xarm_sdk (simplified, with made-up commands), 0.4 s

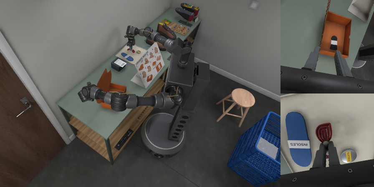R 583 -609 61, -1 0 -100, -26 -97 1, 8. L 653 236 250, -10 -64 -76, -99 4 10, 36. Base. Camera 195 1020 1443, 8 -59 -80, -97 -22 6
right.set_servo_cartesian([583.2, -608.8, 60.8, 179.7, 0.2, -15.0])
right.set_gripper_position(59)
left.set_servo_cartesian([652.8, 235.7, 249.9, 172.8, -39.9, -87.4])
left.set_gripper_position(280)
base.move(0.0, 0.0, 0.0)

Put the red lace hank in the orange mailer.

right.set_servo_cartesian([580.6, -528.5, 80.9, 179.6, 0.2, -24.6])
right.set_gripper_position(51)
left.set_servo_cartesian([653.0, 235.6, 249.8, 172.8, -39.9, -87.4])
